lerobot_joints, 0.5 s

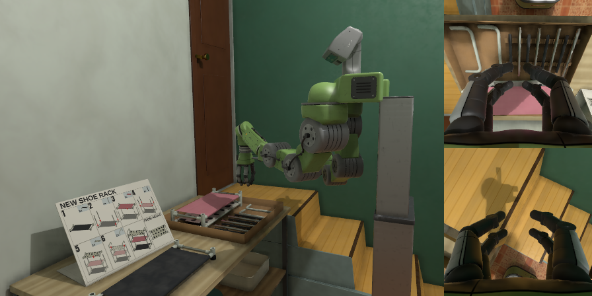R joints 62 -14 67 69 147 105 -124, 331 -672 948, 26 -49 -83, -88 -47 0, 40, tips 18 -28 147, 18 28 147, -18 28 147, -18 -28 147. L joints -40 43 42 26 57 -143 6, 529 -181 985, 0 0 -100, 1 100 0, 14, tips 18 15 147, 18 -15 146, -18 -16 147, -18 16 147. Torso joints 681. Base. Camera -138 1233 1373, 49 -86 -14, -87 -49 -3
{"right_j1.pos": 62.3, "right_j2.pos": -14.2, "right_j3.pos": 66.8, "right_j4.pos": 68.6, "right_j5.pos": 146.9, "right_j6.pos": 105.5, "right_j7.pos": -123.8, "right_grip.pos": 32, "right_thumb_x.pos": 18.4, "right_thumb_y.pos": -28.1, "right_thumb_z.pos": 146.5, "right_index_x.pos": 18.4, "right_index_y.pos": 28.1, "right_index_z.pos": 147.0, "right_middle_x.pos": -18.4, "right_middle_y.pos": 28.1, "right_middle_z.pos": 147.0, "right_ring_x.pos": -18.4, "right_ring_y.pos": -28.1, "right_ring_z.pos": 146.9, "left_j1.pos": -40.1, "left_j2.pos": 43.2, "left_j3.pos": 41.5, "left_j4.pos": 25.9, "left_j5.pos": 56.5, "left_j6.pos": -143.2, "left_j7.pos": 5.7, "left_grip.pos": 11, "left_thumb_x.pos": 18.4, "left_thumb_y.pos": 15.3, "left_thumb_z.pos": 146.8, "left_index_x.pos": 18.4, "left_index_y.pos": -15.1, "left_index_z.pos": 146.3, "left_middle_x.pos": -18.4, "left_middle_y.pos": -15.6, "left_middle_z.pos": 146.7, "left_ring_x.pos": -18.4, "left_ring_y.pos": 15.6, "left_ring_z.pos": 146.7, "t1.pos": 680.9, "forward.pos": 0.0, "left.pos": 0.0, "turn_left.pos": 0.0}

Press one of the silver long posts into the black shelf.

{"right_j1.pos": 62.4, "right_j2.pos": -13.7, "right_j3.pos": 67.0, "right_j4.pos": 68.8, "right_j5.pos": 146.5, "right_j6.pos": 106.5, "right_j7.pos": -124.4, "right_grip.pos": 32, "right_thumb_x.pos": 18.4, "right_thumb_y.pos": -28.3, "right_thumb_z.pos": 146.6, "right_index_x.pos": 18.4, "right_index_y.pos": 28.4, "right_index_z.pos": 147.0, "right_middle_x.pos": -18.4, "right_middle_y.pos": 28.4, "right_middle_z.pos": 147.0, "right_ring_x.pos": -18.4, "right_ring_y.pos": -28.5, "right_ring_z.pos": 147.0, "left_j1.pos": -40.0, "left_j2.pos": 43.4, "left_j3.pos": 42.2, "left_j4.pos": 25.2, "left_j5.pos": 57.0, "left_j6.pos": -143.8, "left_j7.pos": 6.2, "left_grip.pos": 12, "left_thumb_x.pos": 18.4, "left_thumb_y.pos": 15.4, "left_thumb_z.pos": 146.8, "left_index_x.pos": 18.4, "left_index_y.pos": -15.5, "left_index_z.pos": 146.4, "left_middle_x.pos": -18.4, "left_middle_y.pos": -15.2, "left_middle_z.pos": 146.2, "left_ring_x.pos": -18.4, "left_ring_y.pos": 15.2, "left_ring_z.pos": 146.2, "t1.pos": 628.7, "forward.pos": 0.1, "left.pos": -0.1, "turn_left.pos": 0.0}
